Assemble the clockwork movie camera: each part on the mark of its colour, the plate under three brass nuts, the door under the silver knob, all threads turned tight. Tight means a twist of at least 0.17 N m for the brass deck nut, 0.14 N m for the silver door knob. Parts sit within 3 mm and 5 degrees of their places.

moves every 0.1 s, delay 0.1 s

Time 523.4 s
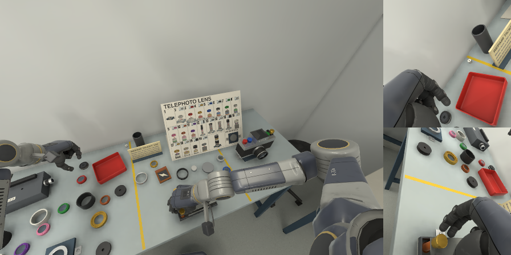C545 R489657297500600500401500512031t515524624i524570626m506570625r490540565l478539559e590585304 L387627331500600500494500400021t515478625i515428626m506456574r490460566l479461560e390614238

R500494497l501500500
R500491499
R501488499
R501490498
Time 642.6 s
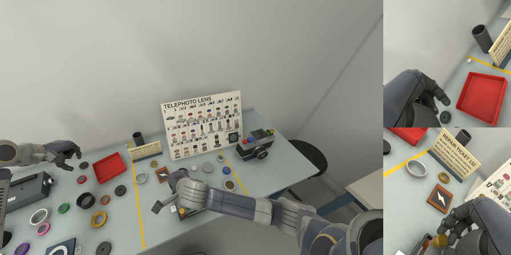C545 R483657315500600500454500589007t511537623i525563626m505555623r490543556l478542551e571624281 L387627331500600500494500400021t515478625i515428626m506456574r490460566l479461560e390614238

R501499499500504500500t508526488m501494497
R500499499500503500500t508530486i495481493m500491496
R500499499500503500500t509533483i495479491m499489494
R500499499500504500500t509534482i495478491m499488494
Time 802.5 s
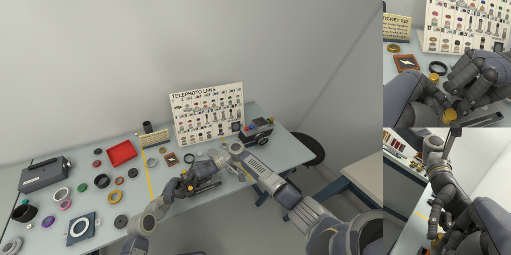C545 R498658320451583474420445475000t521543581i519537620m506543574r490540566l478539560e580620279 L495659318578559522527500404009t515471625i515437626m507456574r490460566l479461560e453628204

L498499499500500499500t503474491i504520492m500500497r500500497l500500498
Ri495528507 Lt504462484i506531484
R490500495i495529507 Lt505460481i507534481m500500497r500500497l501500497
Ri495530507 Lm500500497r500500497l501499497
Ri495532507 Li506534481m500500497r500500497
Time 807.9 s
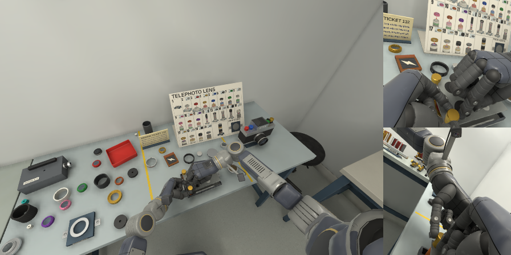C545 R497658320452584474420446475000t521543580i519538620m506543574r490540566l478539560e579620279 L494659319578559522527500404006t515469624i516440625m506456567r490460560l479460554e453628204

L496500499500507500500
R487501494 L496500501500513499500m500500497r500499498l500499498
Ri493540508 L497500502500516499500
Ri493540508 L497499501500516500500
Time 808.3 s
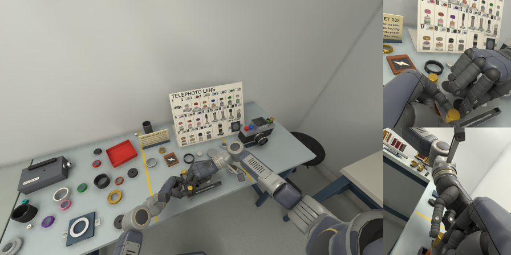C545 R497658320452584474420446475000t521543580i519537620m506543574r490540566l478539560e579620279 L493659319580559509511500401006t516469624i516441625m506456564r490459557l478460552e448631210

R488502493500504501500i493540508 L498499501500514500500m500499499r499499499l500499499
R489502493500509501500 L499499501500513499500t504467485i506531484
R488502493500512501500i493540508 L499499501501512499500t503472489i505525488m500499499l500499499
R488502493500512501500 L499499501501512500500t503469487i506529486r500499499
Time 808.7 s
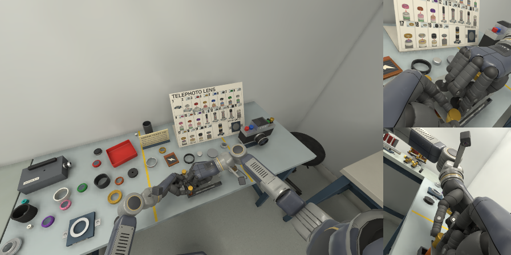C545 R498658320449584480418446484000t521543580i519537620m506543574r490540566l478539560e580623272 L494659319581559493492500400006t516469624i516441625m506455563r490458556l478458551e446634219

R488502494500511501500 L499499501500512500500t504465484i507532483
R488502494499511501500 L499499501500511499500t504464483i507533482
R487502494499512501500e494510475 L500499500500511499500
R487502495500511501500 L502499500500511500500
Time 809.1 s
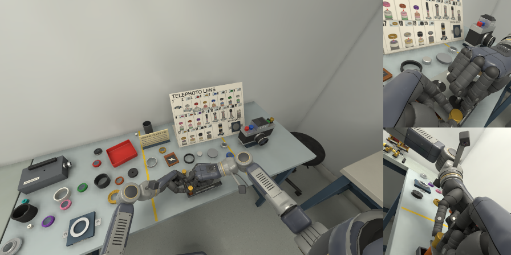C545 R498658320446584489416446499000t521543581i519536620m506543574r490540566l478539560e580627261 L493658321578559481476501403000t511454619i517448623m507455562r490457556l478458551e443636228

R487502495500506501500 L505499496499508500500t507483492i505524487m500500501
R487502495500502501500 L503499494499504499500t507488495i504518491r500500501l501500501
Lt505508506i498491503m500501512r500503511l501503509
L503500494t505507506
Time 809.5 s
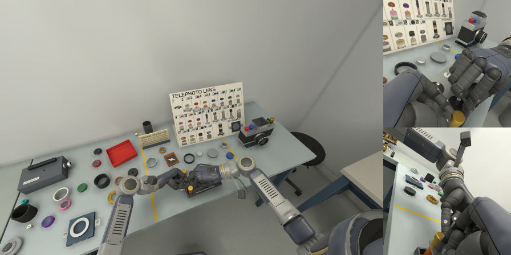C545 R498658320446584492416446503000t521543581i519537620m506543574r490540566l478539560e579628257 L493658321577559475469500405000t510453620i517446623m507456565r490458558l479459553e442636231

R488502495 Lt505517505i498490502m500500506r500501505l500501504
R493501495 L501502495t507527504i499489501m500500502r500500502l500500502
R498501495 L499502496t509532503m500500501
R502499496i493537507 Lt510527501i500495500
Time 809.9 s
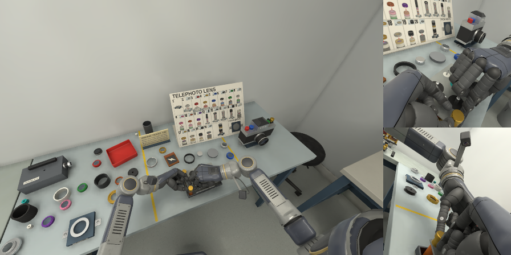C545 R500658320446584492416446503000t521544581i518541622m506543574r490540566l478539560e580628257 L493658320577559474468500405009t512469624i515434625m507456573r490460565l479461559e442636231

R504497496500499501500i494537505 Lt502506500
R502497499500494501500i494533503 Lt498495500
R500498502500488501500i495530502 L498500500500499500500t497491500
R497498504500485501500i496525502 L499500499500493500500
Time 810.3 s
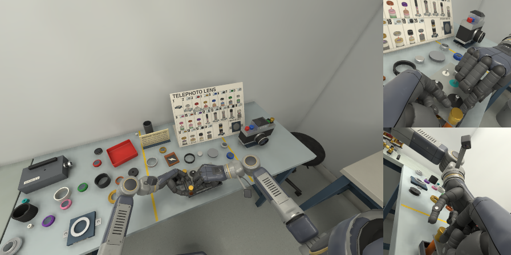C545 R504659320446583488416446498000t521544580i516555627m506543574r490540566l478539560e581627258 L493658320577559474469500405021t516480624i515432625m507456574r490460566l479461560e443636232

R495497504500485501500i496523501 L499500496500487500500t499497500
R494497504500485501500i496521501 L499500494501485500500
R492498502500486500500i496519501 L499499495501485500500
R489498500500491500500i497517501 L500499496500484500500
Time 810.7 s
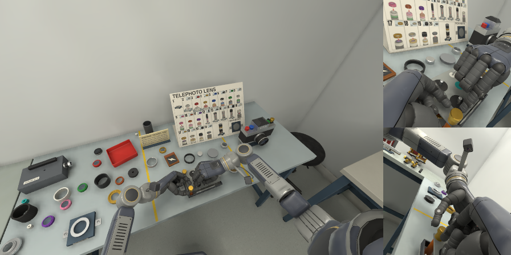C545 R504658321451583475419446477000t521544580i516557627m506543574r490540566l478539560e582620277 L494658319580559492489500401017t515476624i515432625m507456574r490460566l479461560e446634220

R487499497i497516501 L500500496500484500500
R486500495i497517502 L500500495500485499500
R484501494i496520502e498502501 L500500495500485499500
R484502494i496521503e498501501 L499500497500484500500
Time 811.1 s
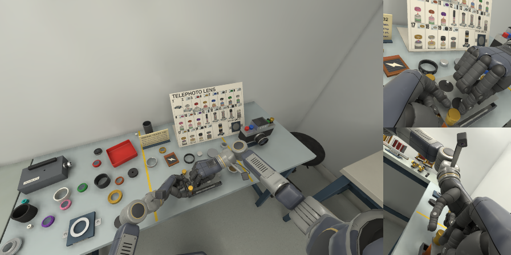C545 R500657321452583474420446475000t521544580i517547624m506543574r490540566l478539560e581620279 L494658319580559511513500401017t515476624i515432625m507456574r490460566l479461560e449631209

R485503494i496523504 L499499497500486500500
R485504494 L498499497501491500500
R485504494i495528505 L498500498
R485504493i495528506
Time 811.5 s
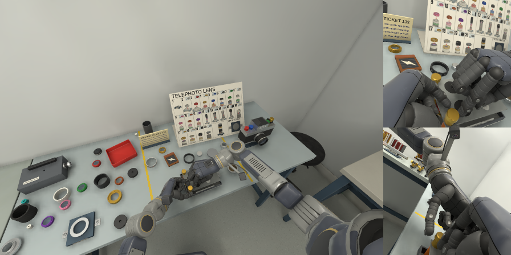C545 R498657321452583474420446475000t521544580i518541622m506543574r490540566l478539560e580620280 L494658319578559523528500404017t515476624i515432625m507456574r490460566l479461560e451628204

R485504493
Ri494533507
R487505494i494533507
Ri494534508
Ri494535508
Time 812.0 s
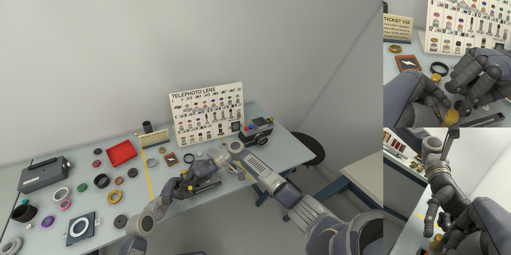C545 R497657321452583474420446475000t521544580i519538621m506543574r490540566l478539560e579620280 L494658319578559522527500404017t515476624i515432625m507456574r490460566l479461560e451628204

Ri493536508 Lt500497500i500504500
R488506493i493536508 Lt500496500
Ri493537509 Li500505500
Ri493538509 Lt500496500i500505500
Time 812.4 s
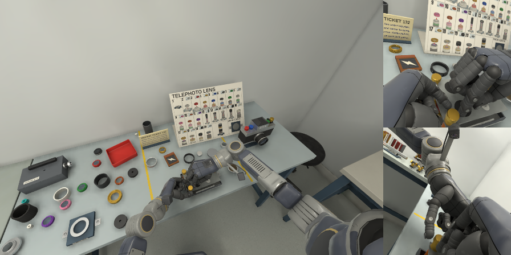C545 R497657321452583474420446475000t521544580i519537620m506543574r490540566l478539560e579620280 L494658319578559522527500404012t515472624i515435625m507456574r490460566l479461560e451628204

Lt500497500i500505500
Ri493540508 Lt500496500i501505500
Ri493541509 Lt500494498i501508497
Lt502479493i504521491m500500497r500499498l500499498
Ri493540508 Lt504466485i507533483r500500497l501500497
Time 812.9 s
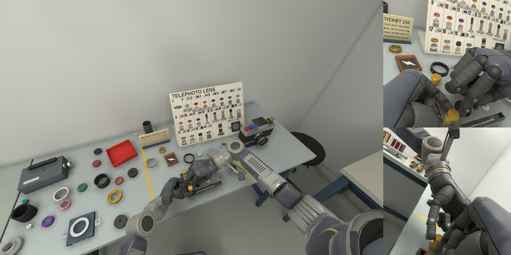C545 R497657321452583474420446475000t521544580i519538620m506543574r490540566l478539560e579620280 L494658319578559522527500404008t515470624i515439625m507456574r490460566l479461560e451628204

Ri493540508 Lt504464483i507534481m500500497r500500497l501500497
Lt504464483i507535481m500500497r500500497l501499497
Ri492542510 Lm500500497r500500497l501500498
Lm500500497r500500497l500500498
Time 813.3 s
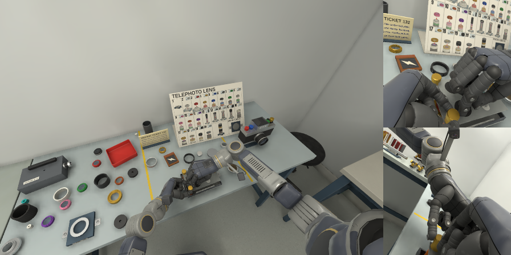C545 R497657321452583474420446475000t521544580i519538618m506543574r490540566l478539560e580620280 L494658319578559522527500404006t515468624i516440625m507456570r490460563l479461556e451628204

Ri493539510 Lm500500497r500500497l500500498
Ri493540510
Ri493536510 Lm500500497r500499497l500499498
Ri493538511
Ri493534511 L498499499500501499500m500500497l500499498
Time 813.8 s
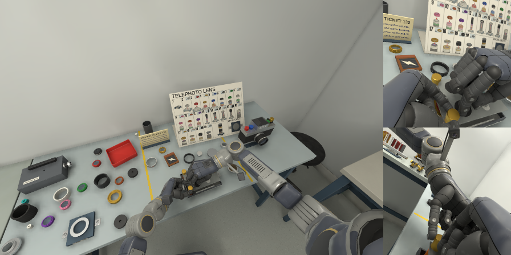C545 R497657321452583474420446475000t521544580i519538618m506543574r490540566l478539560e580620280 L494658319578559522527500404006t515468624i516440625m507456566r490459558l479460553e451628204

Ri493536510 L498500500500507499500
R488506492i494532509 L499500502500513500500t505465483m500499498r499499499l500499499
L499500502500515500500
R488506491500500501500i494531508 L498499501500514500500
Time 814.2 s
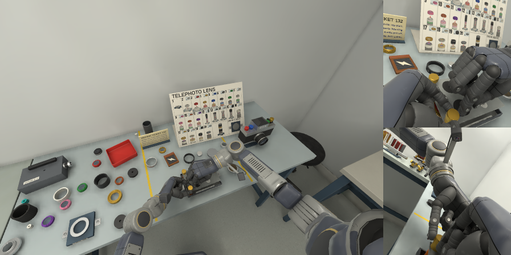C545 R498657321452584474420446475000t521544580i519537620m506543574r490540566l478539560e580620279 L494658319580559512515500401006t515469624i516440625m507455563r490459557l478459551e448631210

R489506491500503501500i494534508 L498499501500512500500r500498499
R489506491499505500500i494535508 L498499501500511499500
R489506491499507500500i493536508 L498499500500510499500
R488506491500508501500i493537508 L498499500500509500500
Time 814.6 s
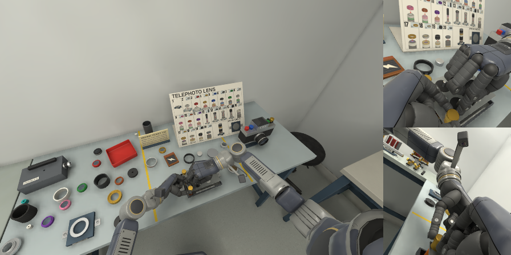C545 R498657320450583477419446480000t521543581i519538620m506543574r490540566l478539560e580622274 L494658319581559498497500400007t517469624i516441625m507455563r490457556l478458551e446634217

R488506491500508501500i493538508 L499499500500510500500
R488505492500508500500i493539508 L498499500500509499500
Ri493540508 L498499500500506499500
L498499499
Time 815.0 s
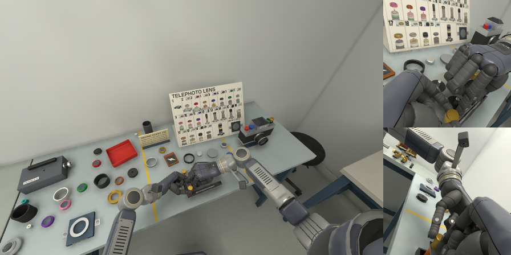C545 R498657320448584484417446490000t521543581i519538621m506543574r490540566l478539560e580625267 L494658319580559488485500401007t517470624i516441625m507455563r490457556l478458551e444635222

R486505493499500501500 Lt503463482i507533482
hold
hold
R487506492500502500500e498503494 L498499499500503500500
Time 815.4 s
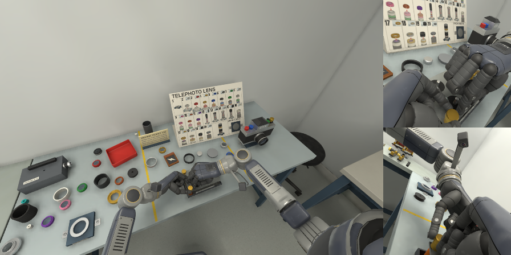C545 R498657320447583484417445491000t521544580i519537620m506543574r490540566l478539560e580625267 L494658319580559487484500401007t517469624i516441625m507455563r490457556l478458551e444635223

R487506492500505500500 L498499500500506500500
R487506492499506500500 L498499500500508500500
R487506492499506501500 L498499500500508499500
R487506492500506501500 L498499500500507499500
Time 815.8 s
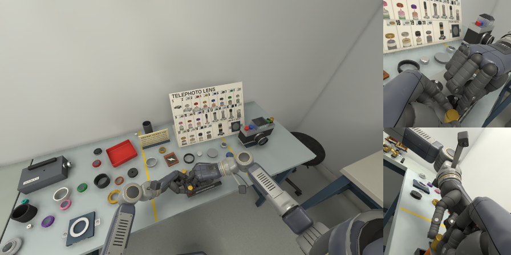C545 R498657320446583488416446498000t521544580i519538620m506543574r490540566l478539560e580627261 L494658319578559481476500403007t517469624i516441625m507455563r490457556l478458551e443636228

R486506493500506500500 L498499500500507500500
R486506493499506500500 L498499500500507500500
R486506493499506500500 L498499500499508500500
R486506493500506500500 L498499500499508500500
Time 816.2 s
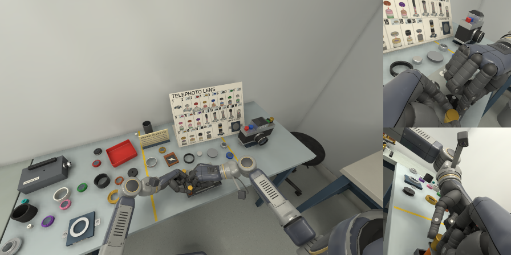C545 R498657320445583494416445506000t521544580i519538620m506543574r490540566l478539560e577629254 L494658320576559473467500406007t517469624i516440625m507455563r490457556l478458551e441636233

R486504495500507501500 L498499500500507499500
R487503496500507501500 L498499500500507499500
R487502496500506501500 L499499500500507500500
L499499499500505500500
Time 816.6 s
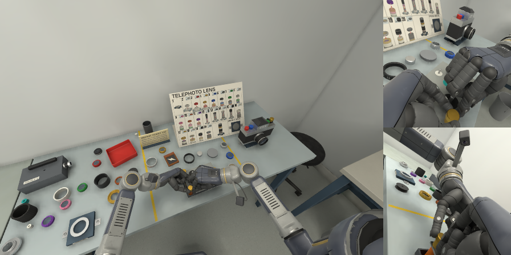C545 R498658320445584500417446515000t521544580i519537620m506543574r490540566l478539560e575631247 L494658320573559465457500410006t516469624i516441625m507455563r490457556l478458551e440636239

R486502497
hold
hold
R492501497 L498499499t501480493i503518493
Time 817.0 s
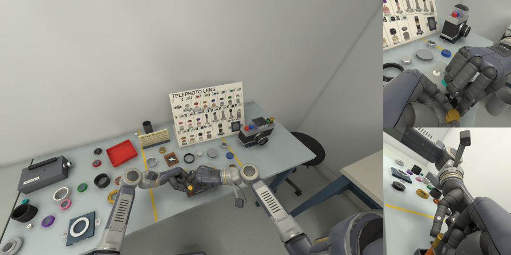C545 R498658319445584501418446516000t521544580i519537619m506543574r490540566l478539560e575631247 L494658320572559463454500411006t516469624i516440625m507455563r490457556l478458551e439636239

R498501497 L497500499t500501500i500501500
R503499497 Lt500502500i500499500
R505498498500499501500 Lt500503500i500498500
R503497500500494501500i494533504 Lt500503500i500497500
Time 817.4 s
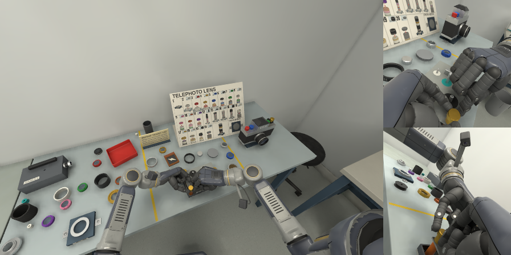C545 R503658319445584500417446515000t521544580i517551625m506543574r490540566l478539560e577630246 L495658320572559463454500411010t516471624i515437625m507455563r490457556l478458551e440636240

R501498502500487501500i495528503 L498500499500499500500t500506500i500494500m500500502r500501502l500501501
R498498504500484501500i496526502 L498500499500493500500t500504500i500494499m500503504r500504503l500501503
R495498505500484501500i496523501 L498500498500487500500i500496500m500502507r500501505l500501503
R494498505500484501500i496521501 L498500496500484500500t499500500m499502508r500501503l501502505
